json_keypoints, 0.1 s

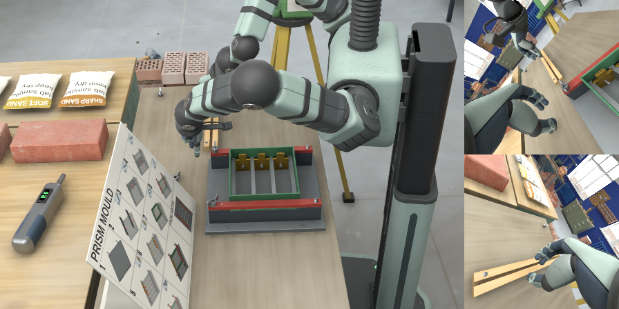R 457 -100 114, -1 0 -100, 69 -72 -1, 25, tips 12 21 104, 19 58 105, 5 58 105, -8 34 55. L 456 107 115, 0 0 -100, -36 93 0, 26, tips 13 -20 104, 20 -58 105, 5 -58 105, -8 -34 55. Base. Camera 125 1285 1065, 15 -76 -63, -99 -16 -5
{"right": {"points": [458.0, -100.4, 234.2, 441.0, -83.9, 114.4, 472.4, -116.4, 113.9], "thumb": [12.4, 20.5, 104.0], "index": [19.4, 58.0, 105.2], "middle": [5.3, 58.5, 105.0], "ring": [-8.4, 33.7, 55.2]}, "left": {"points": [456.2, 107.6, 235.2, 447.7, 128.8, 115.2, 464.0, 86.1, 115.2], "thumb": [12.8, -20.1, 104.2], "index": [19.7, -58.3, 105.2], "middle": [5.1, -58.4, 105.3], "ring": [-8.4, -33.8, 55.1]}, "base": [0.0, 0.0, 0.000]}

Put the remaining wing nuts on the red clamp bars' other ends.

{"right": {"points": [453.5, -97.9, 236.6, 437.0, -81.7, 116.7, 468.5, -114.2, 116.5], "thumb": [12.6, 20.4, 104.0], "index": [19.4, 58.1, 105.2], "middle": [5.2, 59.1, 105.0], "ring": [-8.4, 33.7, 55.3]}, "left": {"points": [451.8, 110.0, 237.1, 443.8, 130.7, 117.0, 460.0, 88.4, 117.2], "thumb": [12.9, -21.0, 104.1], "index": [19.7, -58.4, 105.2], "middle": [5.0, -58.5, 105.3], "ring": [-8.3, -33.8, 55.2]}, "base": [11.3, -26.4, -0.047]}
